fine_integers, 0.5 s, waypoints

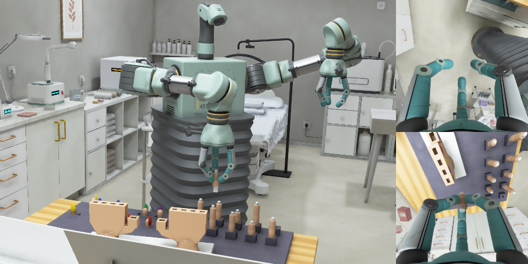R 599 -266 238, 0 1 -100, -9 100 1, 12, tips 0 -13 146, 12 7 146, -13 7 146. L 418 280 389, 0 0 -100, 0 -100 0, 39, tips 0 27 147, 24 -14 147, -24 -14 147. Base. Camera 1745 -935 653, -86 46 -22, 46 89 4
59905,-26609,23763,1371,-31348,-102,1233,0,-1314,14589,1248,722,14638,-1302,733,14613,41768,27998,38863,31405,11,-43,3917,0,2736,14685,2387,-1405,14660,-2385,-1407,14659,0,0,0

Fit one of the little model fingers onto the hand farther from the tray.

60735,-31032,21318,1487,-31391,-49,43,0,259,13744,-650,-399,13363,734,-415,13280,41777,27988,38860,31397,8,-58,3952,0,2734,14690,2414,-1428,14670,-2413,-1430,14670,8,4,0
